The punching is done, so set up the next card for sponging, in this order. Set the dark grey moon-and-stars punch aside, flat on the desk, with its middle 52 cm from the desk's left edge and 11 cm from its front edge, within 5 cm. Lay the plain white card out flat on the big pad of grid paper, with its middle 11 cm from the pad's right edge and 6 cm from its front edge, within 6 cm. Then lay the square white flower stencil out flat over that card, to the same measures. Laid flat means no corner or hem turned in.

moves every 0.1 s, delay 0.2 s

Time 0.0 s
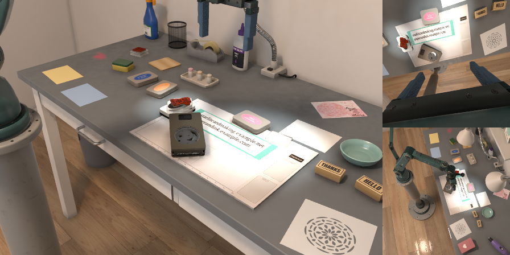C532 R517567442500600500570500428110

hold
R497507503498497502500
R492518508495492504500
R486532514491486507500
R481543519488481509500
R479549522485477510500
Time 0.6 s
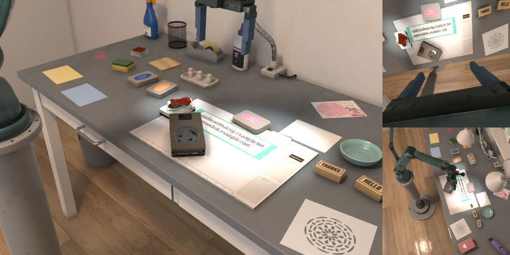C532 R514574444496600494576500435110

R478552523483476510500
R479551523483476509500
R479551522482476507500
R480551522482476505500
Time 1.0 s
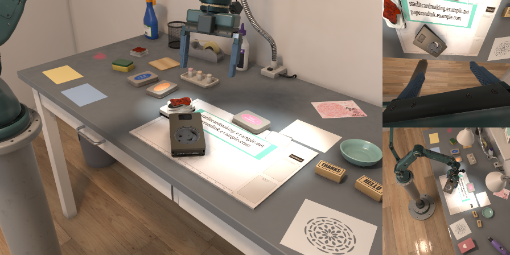C532 R506593453488595471592500461110

R481551523481476504500
R483547522482478502500
R486541520484480501500
R490530514488485500500
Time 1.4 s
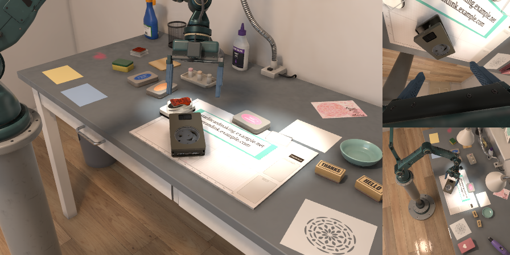C532 R499612462496584446600500492110

R494520509493491500500
R497510504497496500500
R499504502499498500500
hold
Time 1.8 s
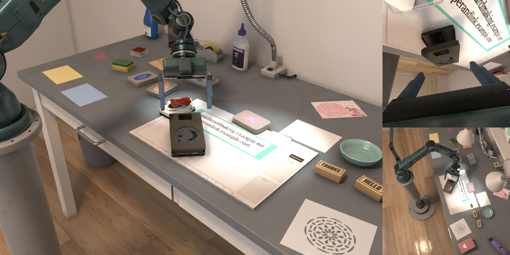C532 R496621466504577436600500507110

hold
R500501499
R500510497
R500521495
R501529493
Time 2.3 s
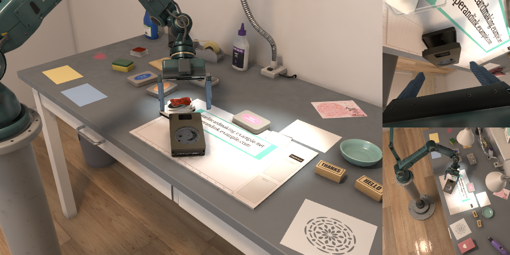C532 R496622466505577436600500508110

R501530493
R501523494
R500515496
R500507498
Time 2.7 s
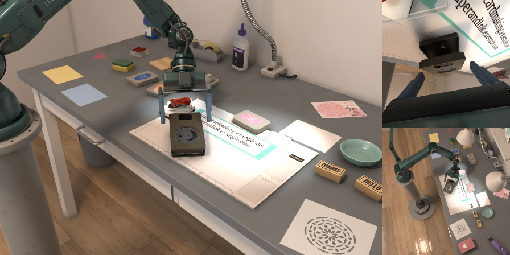C532 R496632463505577436600500508110

R500503500
hold
R500500500500500500460
R500500500500500500460
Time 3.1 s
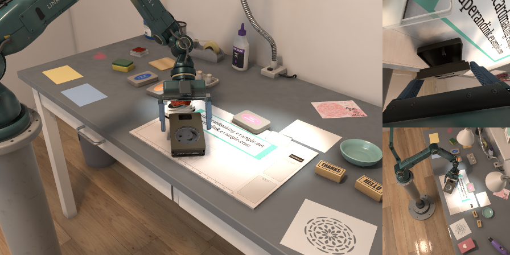C532 R496635462505577436600500508110

R500500500500500500460
R500499500500500500460
R500499500500500500490
R500499500500500500490
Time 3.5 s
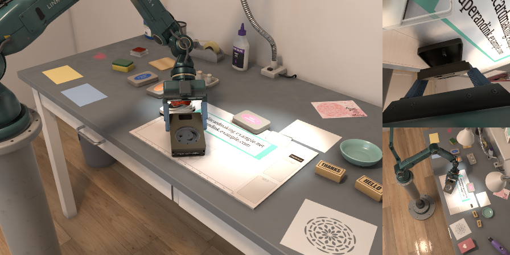C532 R496635462505577436600500508087

R500499500500500500490
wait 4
R499487501501503500500
R497473503504506500500
R492462508510516499500
R486458513516525498500
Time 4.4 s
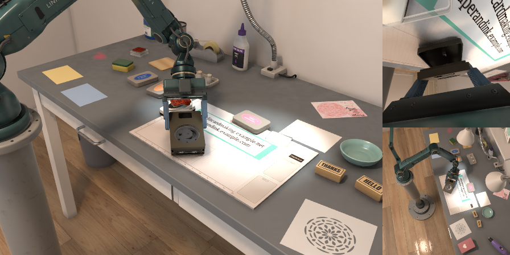C532 R496631463502578438600500504087

R483460518520531496500
R481465521521531494500
R478474524520531493500
R475482527519530492500
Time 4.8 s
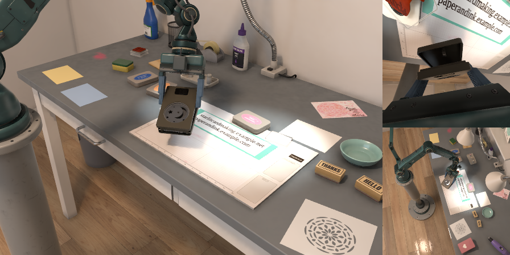C532 R490616469489591460595498468087

R472490531518530491500
R469495535518531488500
R467499537517532486500
R467499537515532484500
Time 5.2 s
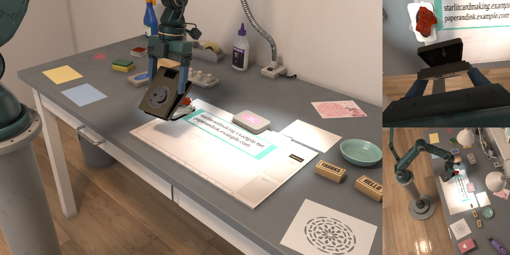C532 R480611480491599488574499433087

R468499536513532483500
R469499535511532481500
R469499533508532480500
R470498531506532479500
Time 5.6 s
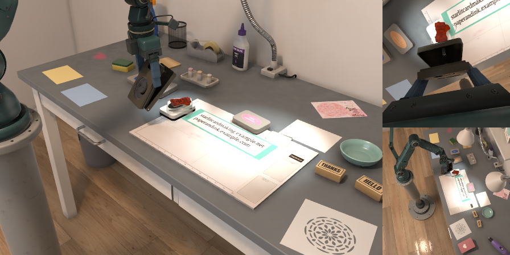C532 R468611494514599505539499408087

R473504527504532479500
R476511523502532478500
R482522516499530479500
R486529512498529480500
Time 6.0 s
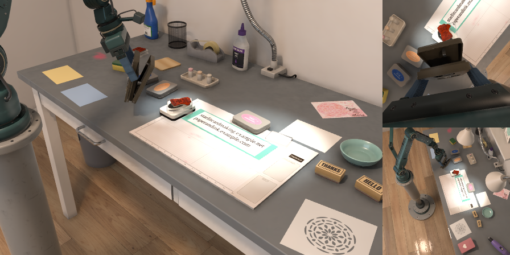C532 R458613505543590498497499400087

R493528506498520486500
R497520502499510493500
R500512500500503498500
R500509500500501500517
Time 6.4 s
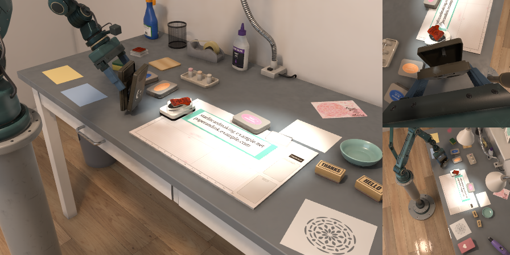C532 R454623508557580482470500405087

hold
hold
hold
hold
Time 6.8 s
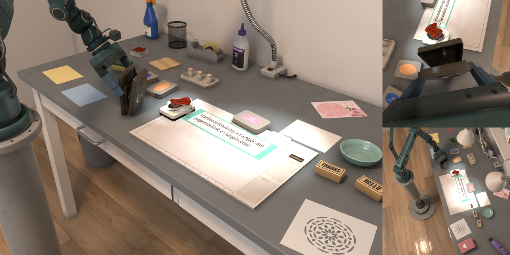C532 R454625508557580481469500405104

hold
R499501500504500510503
R499501500507500521506
R500500499510500530500
R499500500510500533500
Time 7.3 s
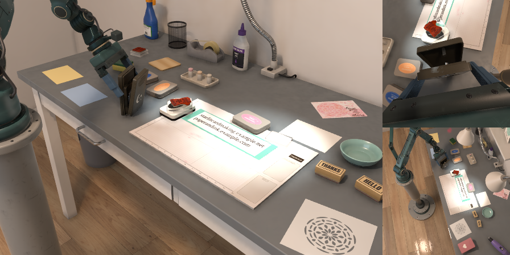C532 R454626508546587485469500405110

R499499500511500534500
R499499501511500534500
R499499500511500534500
R499499501511500535500
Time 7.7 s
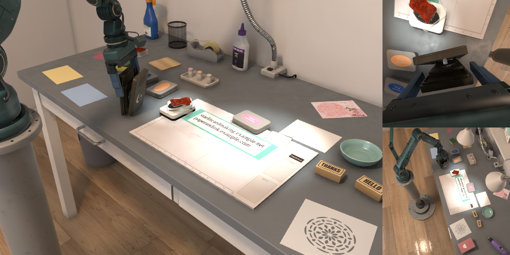C532 R453626508505600498469500405110

R499500500511500535500
R500500500511500534500
R499500500511500532500
R500499500510500530500
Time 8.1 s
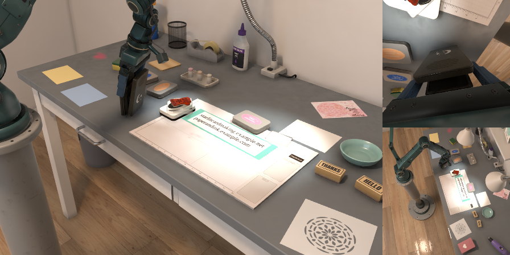C532 R453625509461591513469500405110

R500500499507500522500
R500500499504500513500
R499500500502500506500
hold
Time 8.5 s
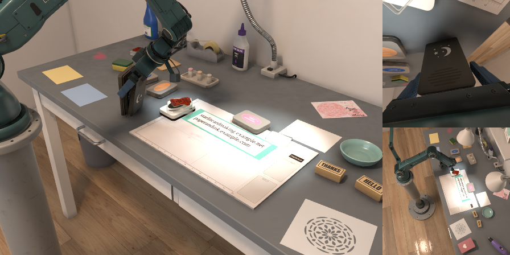C532 R453625509436574521469500405110

hold
hold
R500500500500500500460
R500500500500500500460
R500500500500500500460
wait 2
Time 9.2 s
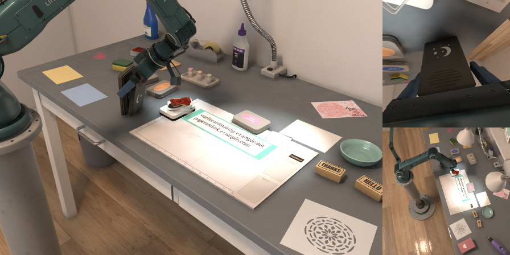C532 R453625508435573522469500405110

R500500500500500500460
R500500500500500500490
R500500500500500500490
R500500500500500500490
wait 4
R496495502497500491500
R491490503493500481500
R488490504491500472500
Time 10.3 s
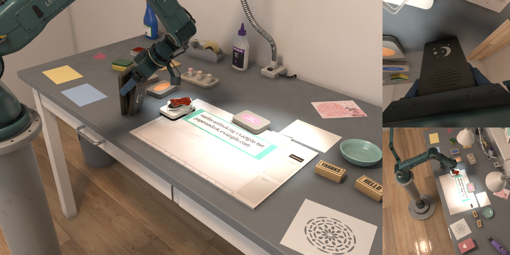C532 R453625508435573522469500405087

R489494503490500469500
R490500503489499467500
R491504503489499466500
R491508502489500466500
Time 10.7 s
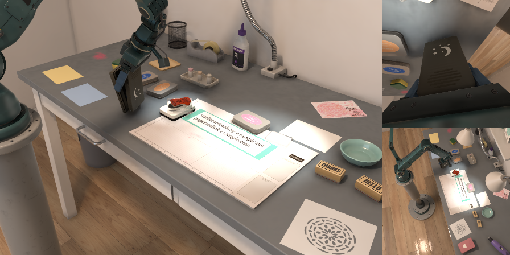C532 R449623510466593511468500405087

R492510502490500467500
R493513502490500467500
R495517502489500467500
R495520502489500466500
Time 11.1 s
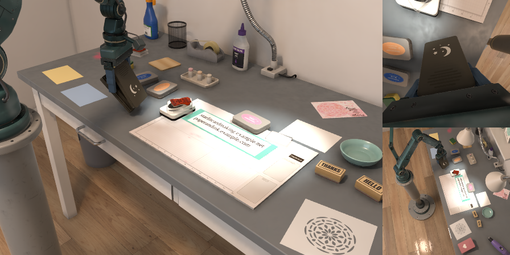C532 R446626511510599497469500405087

R496523503490500466500
R497526502490500468500
R498527501491500471500
R498523500494500479500
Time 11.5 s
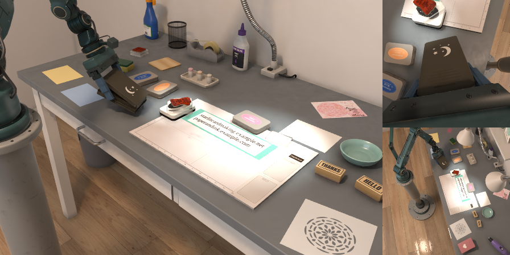C532 R444634511551584483469500405087

R499518499497500487523
R500510500
hold
hold
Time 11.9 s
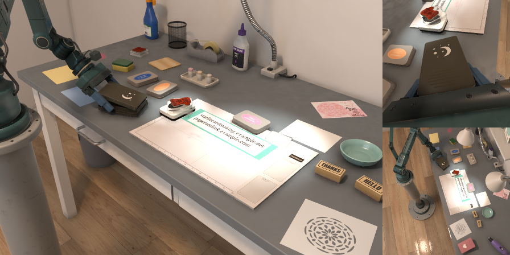C532 R444642511570567477469500405087

hold
hold
hold
hold
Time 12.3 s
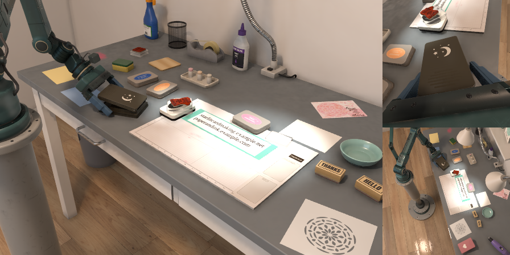C532 R443642512571567477469501405110

R497487501
R495473501
R494456502500501501500
R498448500500502501497
R514449496500503502500
